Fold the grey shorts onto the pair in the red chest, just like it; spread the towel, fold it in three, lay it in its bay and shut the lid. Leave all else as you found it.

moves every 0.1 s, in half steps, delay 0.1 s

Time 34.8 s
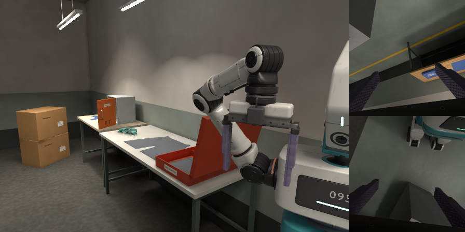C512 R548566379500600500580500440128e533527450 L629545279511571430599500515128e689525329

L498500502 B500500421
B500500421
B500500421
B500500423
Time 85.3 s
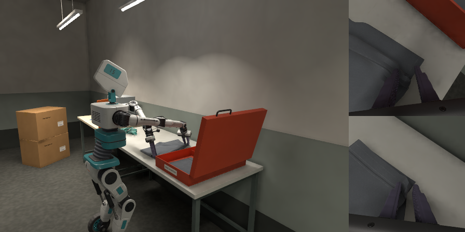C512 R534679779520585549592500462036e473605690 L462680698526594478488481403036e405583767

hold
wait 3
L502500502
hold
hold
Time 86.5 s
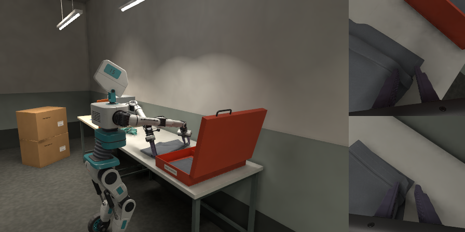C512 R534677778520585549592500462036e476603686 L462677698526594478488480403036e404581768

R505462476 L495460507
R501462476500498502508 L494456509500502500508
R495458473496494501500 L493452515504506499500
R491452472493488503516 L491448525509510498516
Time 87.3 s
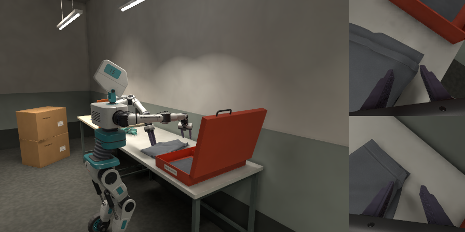C512 R532656766513587547596499473061e485588668 L458654710527595482478488403061e395566779

R473438460493484503500 L487434569511512496500e454458536
R471438460493484503509 L486436571511512498508
R472442458493484503500 L488442571509512498500
R472448456493484503511e503464466 L489448569508512500512
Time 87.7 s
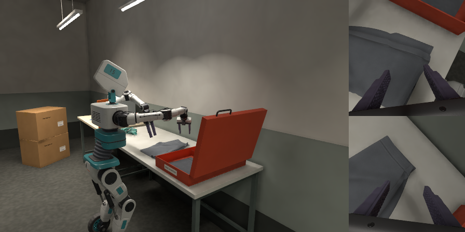C512 R525642757507590544599499486078e487581659 L455639725529595487468497405077e384558788

R474452456491480502500e499470471 L491454569506512501500
R474454454490476500511e499476475 L491458568504514503511
R473460450490476500500 L490460571503514505500
R471460448490476500511 L490462573503514505511
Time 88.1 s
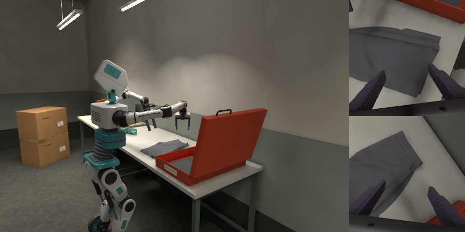C512 R520631746501592538600499502100e487575652 L453629741527595488459500409100e375557796

R472460446490474500500 L492466574503514505500
R472462444490474500512 L493468578503514505511
R473466442492476500500 L495470580501514504500
R471468441492478500505 L495474578502514502506
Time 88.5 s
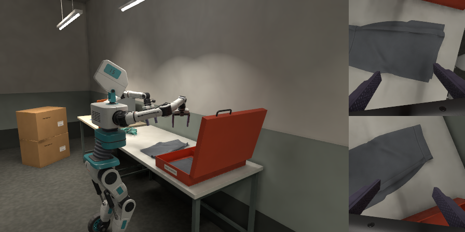C512 R513622734494595531598499521123e486571644 L451621758522596486449500414122e368559801

R477474451492482500500 L496480564502512502500
R484484466494486501500 L497488546502508502500
R491494482496492501500 L499494524
L500498508502500500500
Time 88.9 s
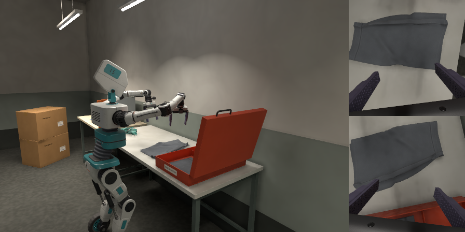C512 R509617724491596526594500533128e485570640 L450617770520597485442499419128e366561803

hold
hold
hold
R500500500
R500502500500504500500 L500504498
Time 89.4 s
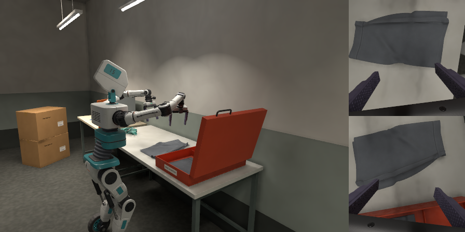C512 R509617724491596526594500533128e486570640 L450617771520597486442500418128e366561803

R498506500498512500500 L502508498500502500500
R496510499496522501500 L504514499502504500495
R494514499496532501500 L506518499
R494516499496536501500 L506522499500504502492
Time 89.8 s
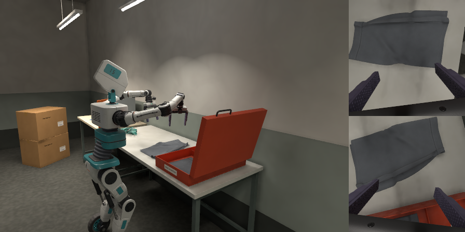C512 R508619724493597525598501521128e485570639 L451619770519597486441500420128e367562803

R492516498496536501500 L506522501500504502500
R493518497496534501500e497492493 L506522501502504500492
R493518497496534501500 L506522499502504500500
R490518498498536502500 L507520497502504500497
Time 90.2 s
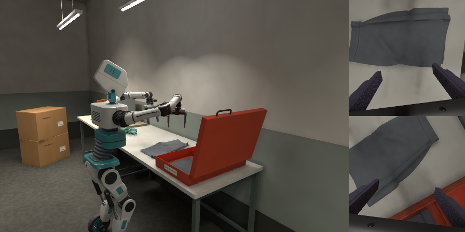C512 R506623724499597522600502493128e485569637 L452624770518597486438500421116e369564803

R490518498498536502500 L506520499500504500500
R492518498495536503500 L506522499500504502496
R490518498495536503500 L506522499502504502500
R490518498496536501500 L506522499502504500497e509502496
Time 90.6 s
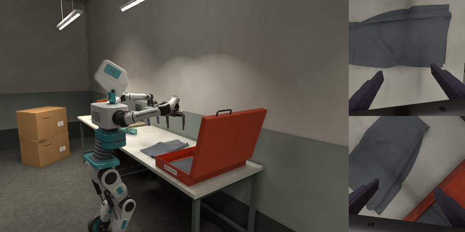C512 R504627723504598519594503466128e485569638 L454629770516598486436500423109e371566802

R490518498496536501500 L506520499500504500500
R488518498495534503500 L506520499500504500497
R488518498495534503500 L506522499502504500500
R488520498496536501500 L506522499502504500497
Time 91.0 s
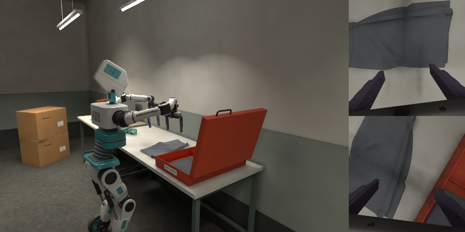C512 R502631723507599514581503441128e485568639 L455634770515598486433500425103e373568802

R488520498496536501500 L506520499
R488518498496536501500e499492516 L506520499502504502496
R486518497496536501500e497488514 L506522499
R486518497495534503500e499496514 L506522499500504500497
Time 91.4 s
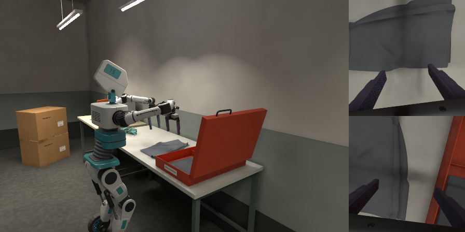C512 R499635722509599508561501421128e485567642 L457639770514598487431500428096e376570801

R486520497497534504500 L506520499500504500500
R486520497500536502500 L506520499502504500497
R486520497500536502500 L507522497502504500500
R486520499499536504500 L506522499502504500497
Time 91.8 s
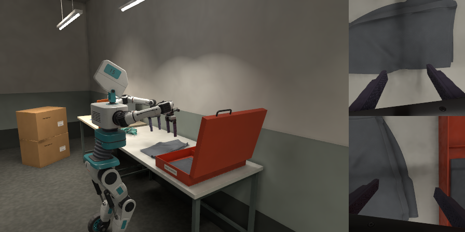C512 R496640721509600504537501407128e485568644 L458643769513598487429500430090e378573800

R484520499499536504500 L506520501
R484520499502536502500 L506520499500502500497
R484520499502536502500 L507520497500504502500
R484520499501536504500 L507520497502504502497
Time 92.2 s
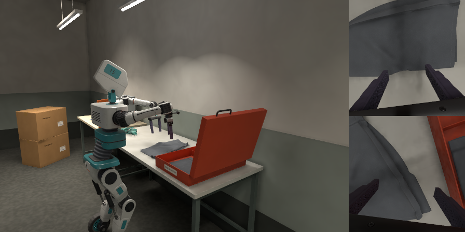C512 R493644721508600502509502400128e485569645 L459648769512598487427500431084e380575799

R482520500499534504500 L506522499502504500500
R482520500500534502500 L506522501502504500496
R482522500502536502500e499496504 L506520501
R482522499501536504500 L506520499500502500497
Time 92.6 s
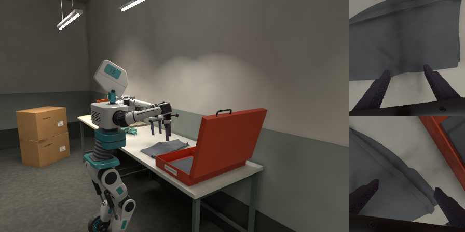C512 R489649721506600501481502402128e485569647 L461653769511599488425500434077e382578798

R482520499499536504500 L507520497500504500500
R480522500500536502500 L506522499502504500497
R482522500502536502500 L506522499502504500500
R482520500502536502500 L506520499502504500497
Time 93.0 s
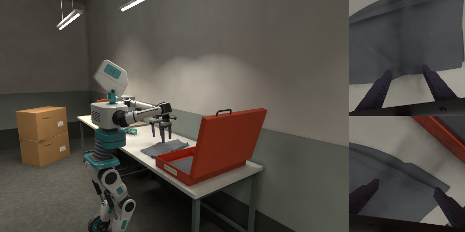C512 R484654721504600500454501411128e486570648 L462658769510599489424500436071e384580797

R480522500501534504500 L506520499
R480522500501534504500 L506520499500504500497
R480522500500536502500 L506520499
R482520500500532502500 L506518499502502500500
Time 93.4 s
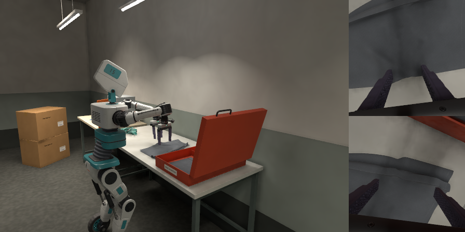C512 R480659721501600500432501427128e486571649 L464662769509599489422500438065e386583795

R485516501502524502500 L504514499502502502500
R492510500502514502500 L502508500
R496504499500506502500 L500504500
hold
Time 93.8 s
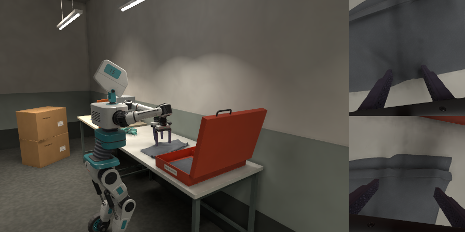C512 R477662721500600500421500439128e486572650 L464665769508599489421500439065e387584794

hold
hold
R495516507 L499512504
R489534516 L497528507
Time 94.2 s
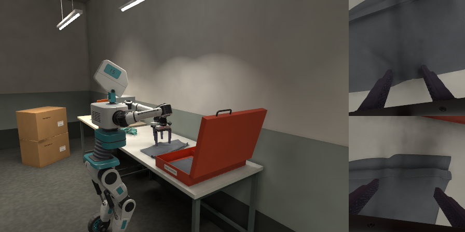C512 R477663722499600500421499439128e486573651 L464666769508599489421500439065e387585794

R484548521 L494542509500502500500
R481554525500500498500 L496548511
R486550520e497514534 L496544509500500498500
R489540514e497510526 L497538506
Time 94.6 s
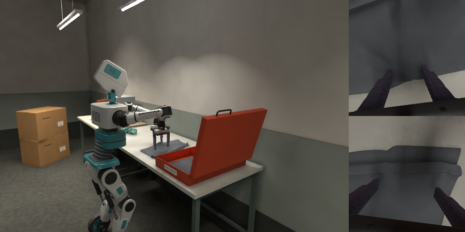C512 R473674726500600500421500439128e486577659 L463676771508599489421500439065e387590795

R495526507e499512514 L499526504
R500520502 L500520500
R500514500 L500516500500500500497
R500512500 L500514500
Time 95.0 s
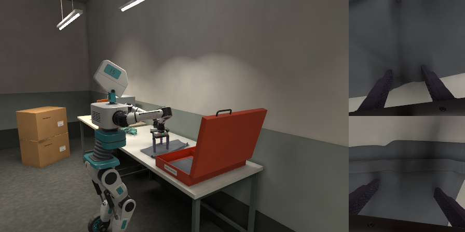C512 R472679727500600500421500439128e486580661 L463681771509599489421500439065e387593795

R500510498 L500512500
R500508498 L500510500
R502504498
hold
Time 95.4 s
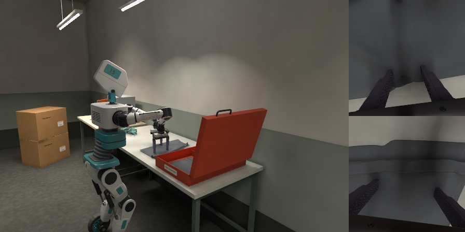C512 R473681727500600500421500439128e486581661 L463682771509599489421500439062e387594794

hold
hold
R503502494
R508504491
R511506488
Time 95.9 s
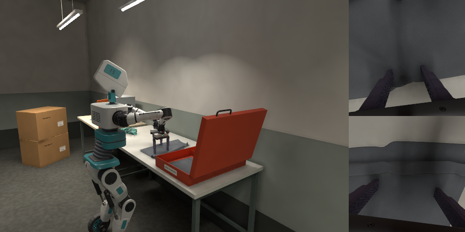C512 R474681726500600500421500439128e486581660 L463682771509599489421500439062e387594794

R513506484 L500504500
R514502480
R514500480
R516500483
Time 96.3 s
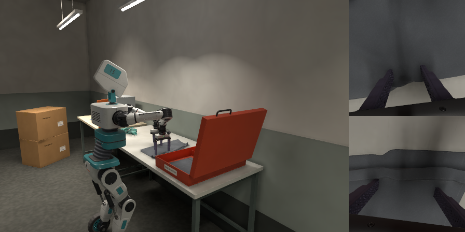C512 R476682722500600500421500439128e487581656 L463683771509599489421500439062e387594794

R516500483
R516500481
R514500480
R514500480
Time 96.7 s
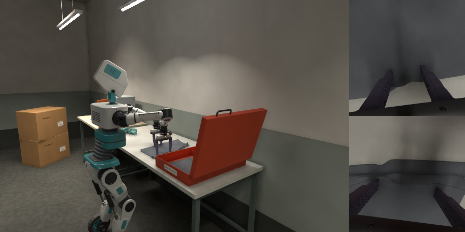C512 R480682718500600500421500439128e488581651 L463683771509599489421500439062e387594794

R514500480
R514502480
R514502480
R511500484
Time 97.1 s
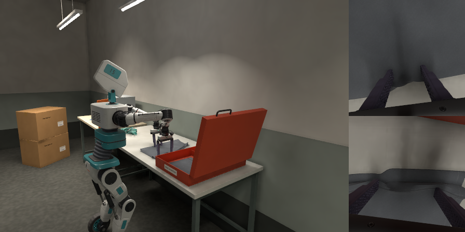C512 R483682714500600500421500439128e488581646 L463683771509599489421500439062e387594794

R509500487
R505502493
hold
hold
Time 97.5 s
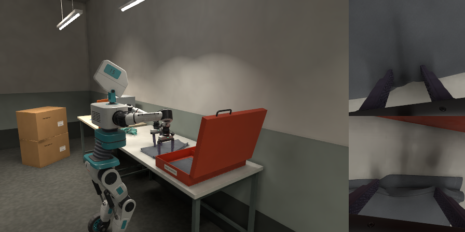C512 R484682712500600500421500439128e488581645 L463683771509599489421500439062e387594794

hold
R500488502500498500493
R499476506500498500490
R498476512500500500490
R498482520
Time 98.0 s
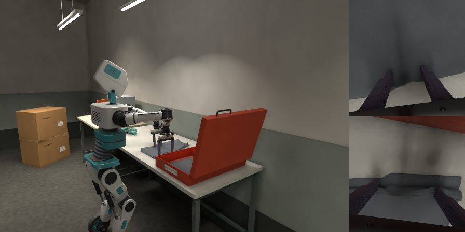C512 R484679713500600500421500438119e488580645 L463683771509599489421500439062e387594794

R495490538500500500472 L500502500
R490498553500500500460
R487502559500500500460e496500562
R487500559500500500460e493496558
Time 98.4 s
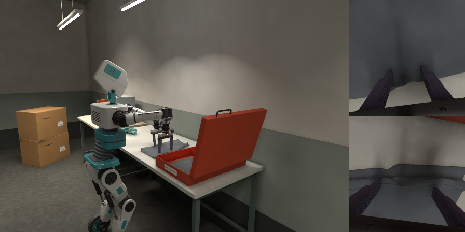C512 R482677722500600500421500438103e487580655 L463682771509599489421500439062e387594794

R489504547500500500471
R492510533
R496518520
R498524510
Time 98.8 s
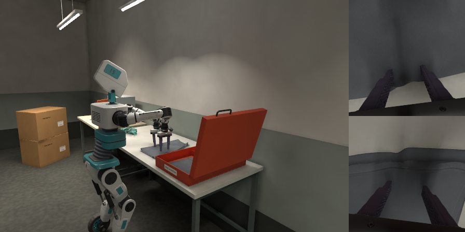C512 R480679731500600499421500439064e486581664 L463682771509599489421500439062e387594794

R499522504
R500516502
hold
R500504500
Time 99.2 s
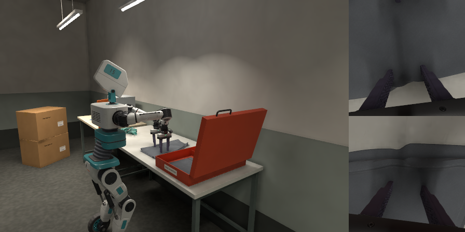C512 R480683732500600500421500439064e486583665 L463682771509599489421500439062e387594794

hold
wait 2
R503502496 L500504500
R505500493
R511502488 L500504500
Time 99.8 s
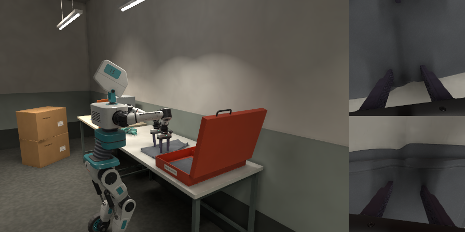C512 R480683732500600500421500438064e486583664 L463683771509599489421500439062e387594794

R513502484
R514502482
R514502482
R514502482
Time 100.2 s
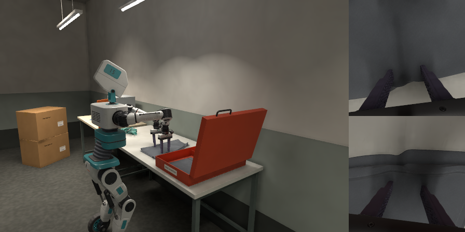C512 R482683728500600500421500438064e487583660 L463683771509599489421500439062e387594794

R514502482
R516502483
R514502482
R514502482
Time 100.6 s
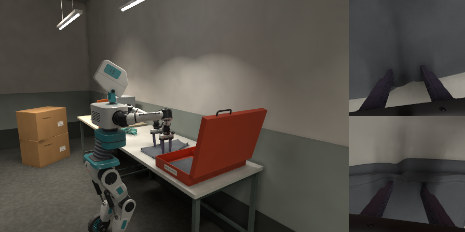C512 R485683725500600500421500438064e487583656 L463683771509599489421500439062e387594794

R514502482
R514502482
R514502482
R508502489
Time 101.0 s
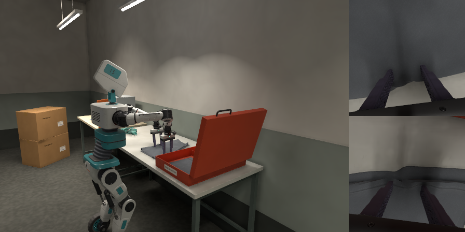C512 R488683721500600500421500438064e488583653 L463683771509599489421500439062e387594794

hold
R502502498
hold
hold
R505502493
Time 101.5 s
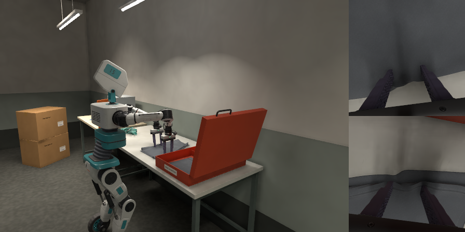C512 R489683720500600500421500438064e488583652 L463683771509599489421500439062e387594794

R511502486
R514502482
R511502486
R511502486
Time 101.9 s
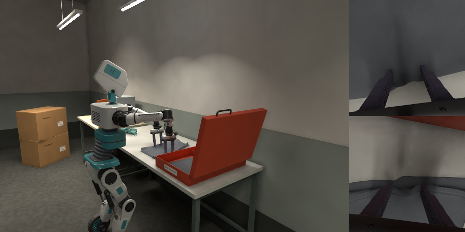C512 R491683717500600500421500438064e488583649 L463683771509599489421500439062e387594794

R511502486
R511502486
R511500486
R511500486
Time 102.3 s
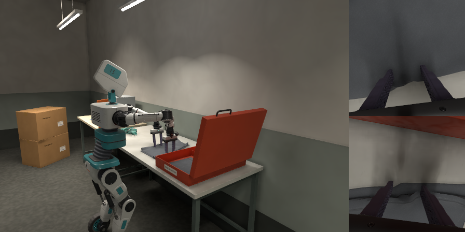C512 R494683714500600500421500439064e488583646 L463683771509599489421500439062e387594794

R511500488
R511500488
R511500488
R508500491
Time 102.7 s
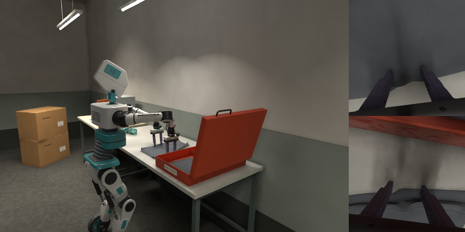C512 R496683711500600500421500438064e488583643 L463683771509599489421500439062e387594794

hold
hold
hold
R498490502500500500503e500490502
R498476502500500500506e498484498
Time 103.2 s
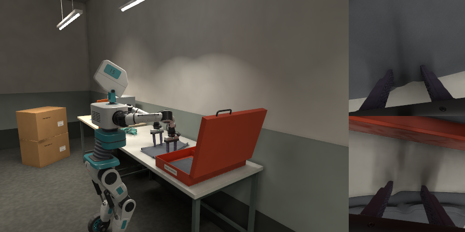C512 R496682710500600500421500438064e488582643 L463683771509599489421500439062e387594794

R496466501e498482491
R492464500500500500510e498484491
R485466501e497482493
R477470502500500500504
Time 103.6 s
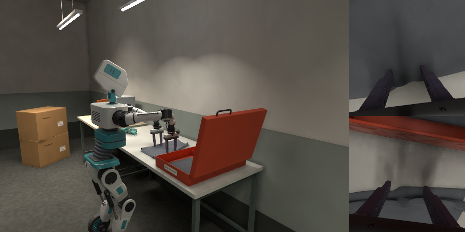C512 R495675710501600500421500438074e487578641 L463683771509599489421500439062e387594794

R467474502
R453476501500500500505
R437478500
R424480502500500502505
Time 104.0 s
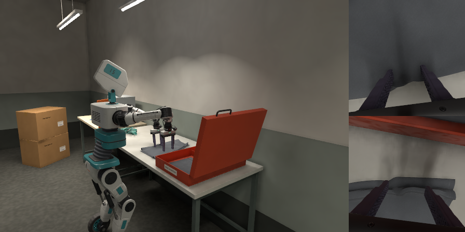C512 R486669711501600501421501438083e487575640 L463683771509599489421500439062e387594794

R414484502
R408488501
R418494500
R439498500e497486524
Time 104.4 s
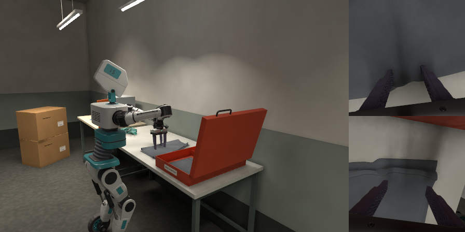C512 R466666711501600501421501438088e486573643 L463683771509599489421500439062e387594794

R467500500
R490500500500500502503
hold
hold
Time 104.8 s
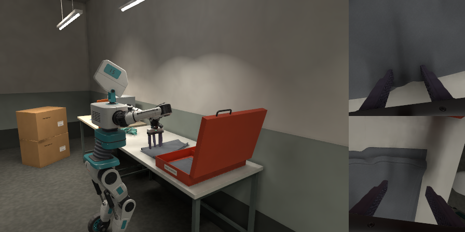C512 R460666710501600500421501438088e486571645 L463683771509599489421500439062e387594794

hold
hold
hold
hold
R507516495500498500492
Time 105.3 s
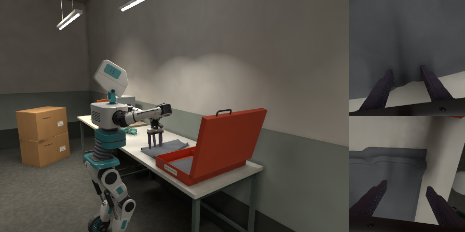C512 R460666710500600500421500438091e486571645 L463683771509599489421500439062e387594794

R514532491500496500480
R517544487500494500500
R519548485500492500470
R517544487500492500500
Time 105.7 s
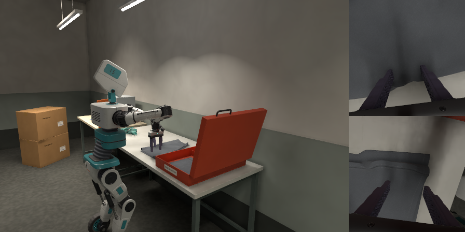C512 R464674708500600500424500435060e487576643 L463683771509599489421500439062e387594794

R510536490500494500500
R505526495500496500500
R503522496
R502516498e503518496
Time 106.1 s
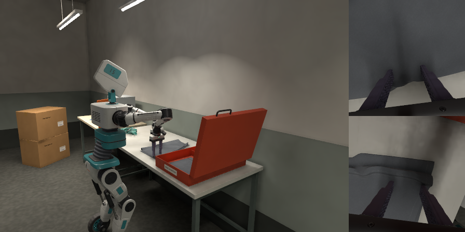C512 R465681706500600500426500432061e488580643 L463683771509599489421500439062e387594794

R502512498e502522492
R505506497e502514492 Le500500502
R505502495
R507502493
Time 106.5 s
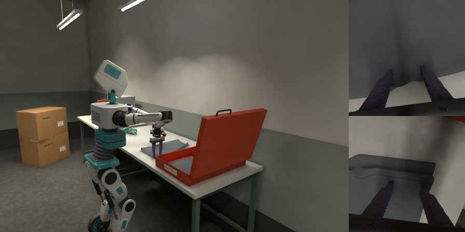C512 R466682706500600500426500432061e488583641 L463683771509599489421500439062e387593794

R508502491
R508500489
R508500489
R508498491
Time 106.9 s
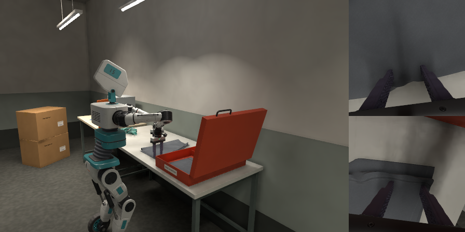C512 R468682703500600500426500433061e488583638 L463683771509599489421500439062e387594794

R505496493
R505494493
R505494493
R507494495
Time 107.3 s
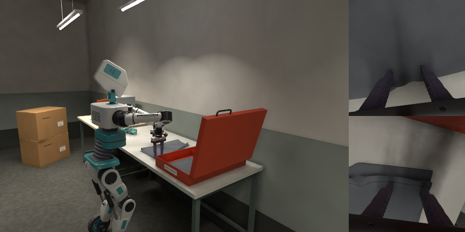C512 R469681702500600500426500433061e487582636 L463683771509599489421500439062e387594794

R507494493
R508496491
R508498491
R508500489
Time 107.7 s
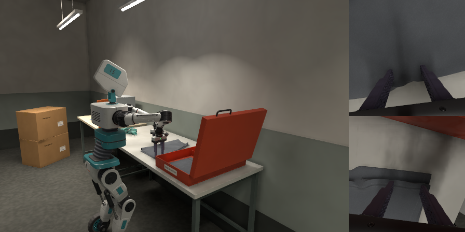C512 R471680700500600500426500433061e487582633 L463683771509599489421500439062e387594794

R508500489
R510500490
R511504488
R511506488
